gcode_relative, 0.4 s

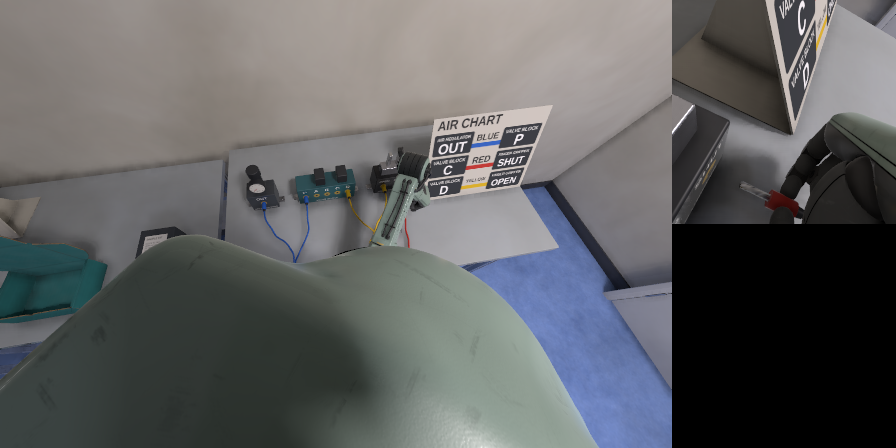R 594 86 883, -12 32 -94, 56 -76 -33, 2, tips 23 40 129, 24 69 131, 8 54 75, -13 52 67. Base. Camera 81 35 1617, 36 25 -90, 57 -82 0

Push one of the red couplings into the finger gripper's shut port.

G91 G1 X0.0 Y0.0 Z0.0 A0.0 B0.0 C0.0 S0.0
